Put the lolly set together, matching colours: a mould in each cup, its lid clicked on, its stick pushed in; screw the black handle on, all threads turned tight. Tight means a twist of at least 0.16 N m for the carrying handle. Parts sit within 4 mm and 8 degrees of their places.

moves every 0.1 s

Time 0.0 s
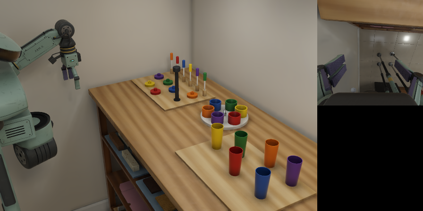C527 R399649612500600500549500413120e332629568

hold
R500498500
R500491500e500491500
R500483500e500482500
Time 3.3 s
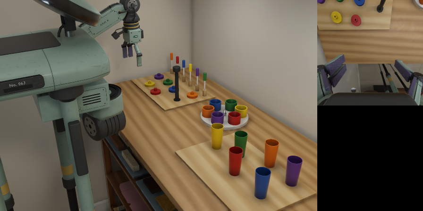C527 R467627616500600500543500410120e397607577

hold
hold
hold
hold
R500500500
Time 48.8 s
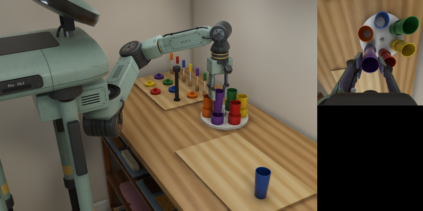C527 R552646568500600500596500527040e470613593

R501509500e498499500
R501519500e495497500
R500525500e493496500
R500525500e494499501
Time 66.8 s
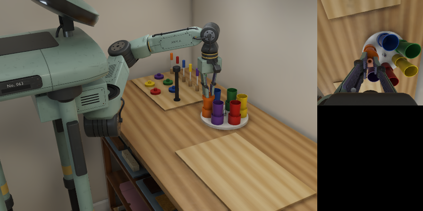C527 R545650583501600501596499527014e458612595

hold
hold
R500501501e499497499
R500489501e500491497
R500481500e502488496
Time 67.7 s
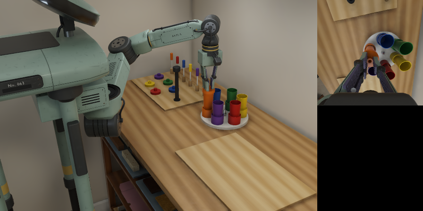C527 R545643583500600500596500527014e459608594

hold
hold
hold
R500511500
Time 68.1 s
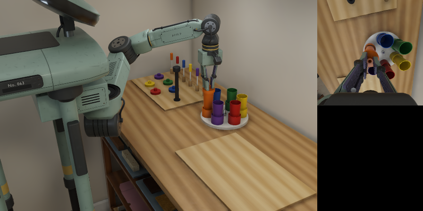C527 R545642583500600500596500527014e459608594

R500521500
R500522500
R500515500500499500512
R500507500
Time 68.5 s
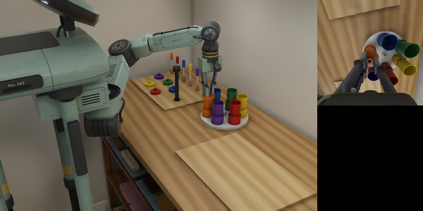C527 R545650583500600500596500527016e458612595

hold
hold
R500499500499500500504
R500488500
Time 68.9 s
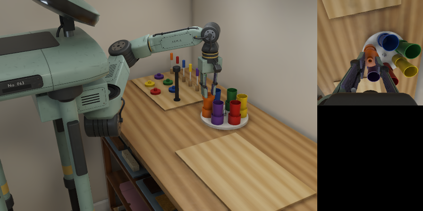C527 R545650583500600500596500528030e458612595

R500476502e501486495
R499471511
R498476522501498500500
R497487537500496500500
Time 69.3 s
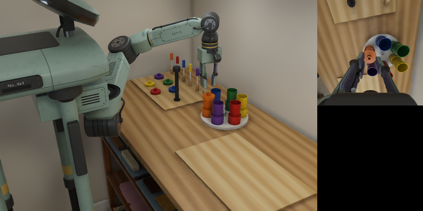C527 R545640588500600500596500528030e459607594

R494497546500495500500
R490505552500495500500e494505502
R487509552501495500500e492504502
R483509551501495500500e492506503
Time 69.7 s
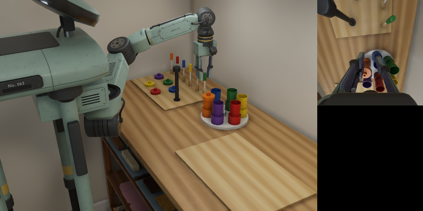C527 R542641608500600499594500535030e457609594

R480509549501495500500e491507503
R475510549501495500500e488507503
R473510545501495500500e487505502
R469511543501495500500
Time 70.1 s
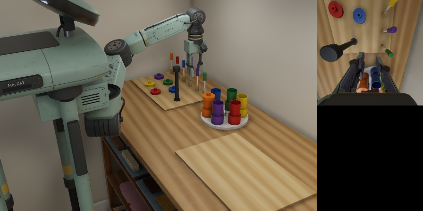C527 R533645628500600499591500542030e453611596

R466511540500495500500
R464512537500495500500
R462515535501495500500e479507501
R466520528501496500500e481508502
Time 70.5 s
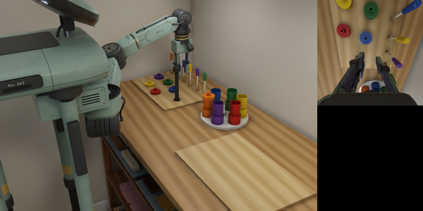C527 R519650644500600499588500548030e447615597

R471525522501496500500e481512502
R482525513e487513503
R493520505500499500500e492509501
R499512501
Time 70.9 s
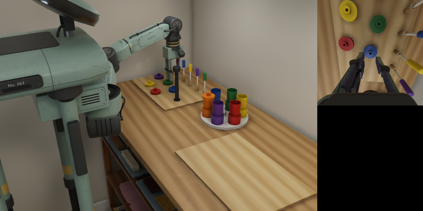C527 R511659651500600500586500551030e441620598

R500506500
hold
hold
hold
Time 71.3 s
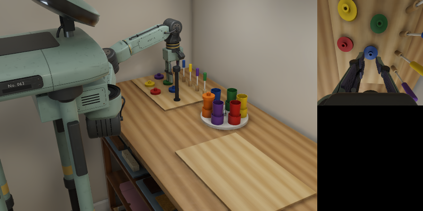C527 R511661651500600500586500551030e440620598

R501513501
R502526501
R501531501
R500523501
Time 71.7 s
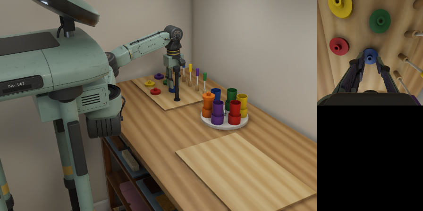C527 R511670651500600500586500551030e440625599

R499513500
hold
hold
R500502500500500500476
hold
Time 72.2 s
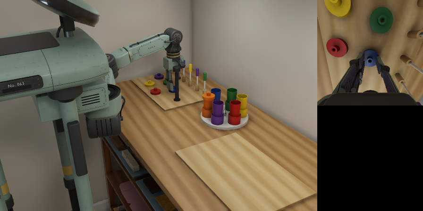C527 R511672651500600500586500551030e439627599

hold
hold
hold
R501501500
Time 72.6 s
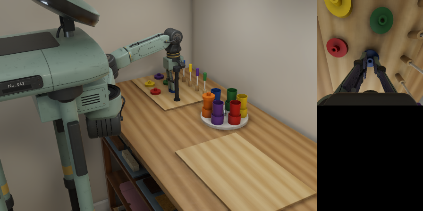C527 R511672651500600500586500551015e439627599

hold
hold
hold
hold
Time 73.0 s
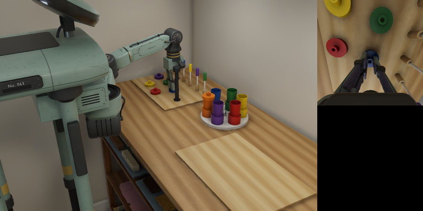C527 R511672651500600500586500551014e439627599

R502488499
R506475496500501500500e506484498
R516465489500502500500
R526466481500503500500
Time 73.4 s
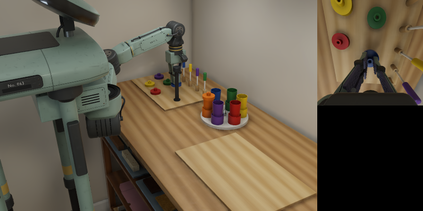C527 R516662648501600500587500550014e442622598

R534472475500505500500
R537475471500505500500e523485498
R537479467500505500500e523486498
R537480465500505500500e522488497
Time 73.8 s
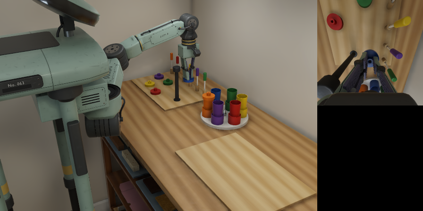C527 R530652635500600500590500543014e451616597

R536481463500506500500e521490496
R535481461500506500500e522488495
R532481460500506500500
R530481459499506500500
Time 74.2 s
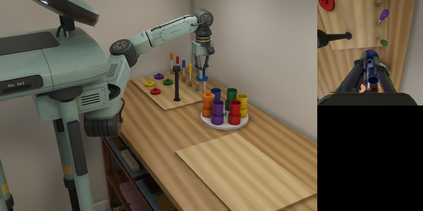C527 R543644618500600501593500535014e460611595

R528482459499505500500
R526483458499505500500e520489493
R522489461500505500500e516491494
R518497467500504500500e511496496
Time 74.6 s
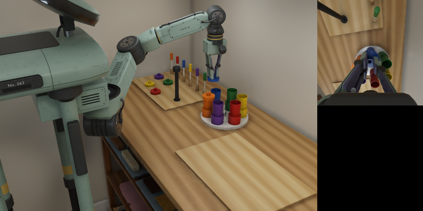C527 R553638601500600501596500529014e468607592

R511506480
R505510491
R500509498
R499505500500501499500
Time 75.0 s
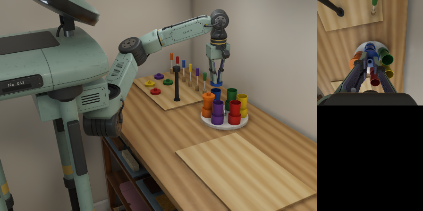C527 R554642597500600500596500528014e469608592

hold
R500501501500500500500
hold
hold
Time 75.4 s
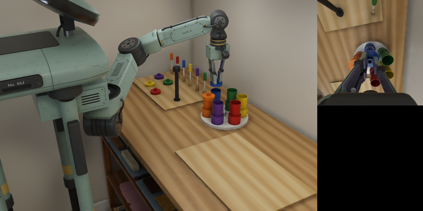C527 R555642598500600500596500527014e469609592

hold
R500509500
R500518500
R500520500
R500514500
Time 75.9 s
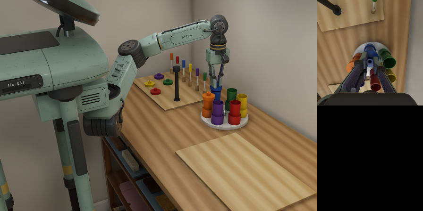C527 R555647598500600500596500528014e468612594

R500510500
R500511500
R500512500e497503501
R500514500
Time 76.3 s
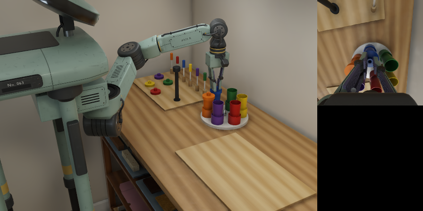C527 R554650598500600500596499528014e467613594

hold
hold
R500502501
R500490500
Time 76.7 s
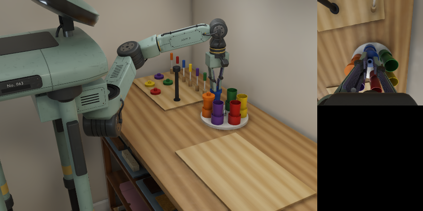C527 R554650598500600500596500527014e467613594

R500480500
R500476499
R500485500
R501493500
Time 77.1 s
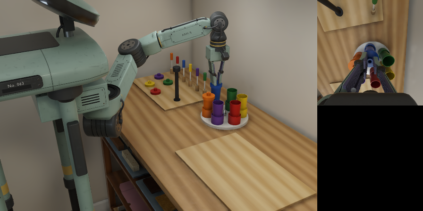C527 R554643598500600500596500528014e469610593

R500497500
hold
hold
hold
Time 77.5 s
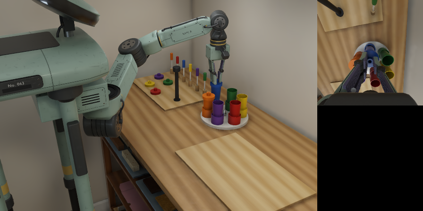C527 R554642598500600500596500527014e469610593

R500511500e498503502
R500521500e495508504
R500522500e495509504
R500515500500500500512
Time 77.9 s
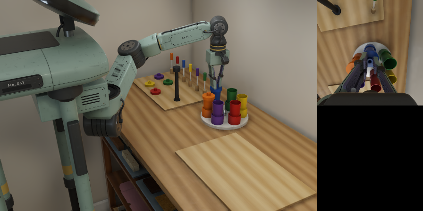C527 R554649598500600500596500527014e468612594

R500507500
hold
hold
hold
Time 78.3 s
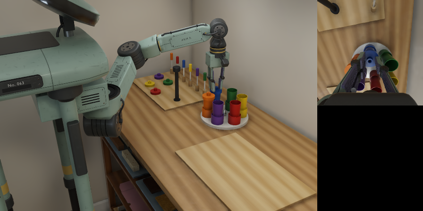C527 R554650598500600500596500527026e467613594

hold
R500499500500500500504
R500488501
R499475502
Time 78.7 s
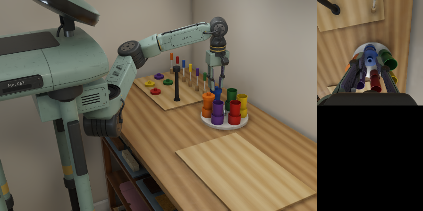C527 R554647598500600500596500528030e468612594

R497471510
R493477520
R487487534e495493498
R481496543e490498501
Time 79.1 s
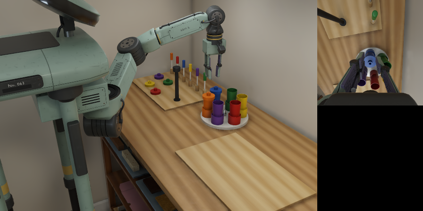C527 R551639608500600500596500527030e468608592

R476504547e486502503
R473509545
R468510543
R466509539
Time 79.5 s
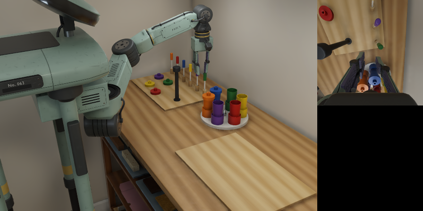C527 R540642627500600500596500527030e462610594

R461510536e475505504
R458510533e471504503
R454510527e466504502
R452510522
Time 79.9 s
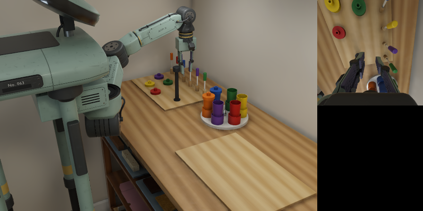C527 R523646640500600500596500527030e450613596

R449511518
R449510514e459501496
R450511508e457495491
R450514504e456499490
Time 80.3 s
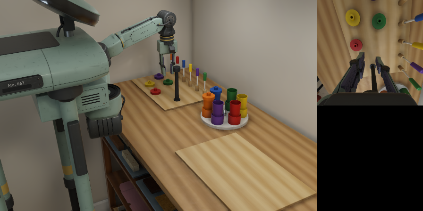C527 R502651646500600500596500527030e433614595

R456520501e461509492
R464525500e467512493
R479525500
R491520500
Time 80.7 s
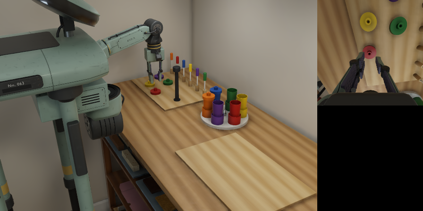C527 R489660646500600500596500527030e419618593

R499512500
R499506500
R499502500
hold
hold
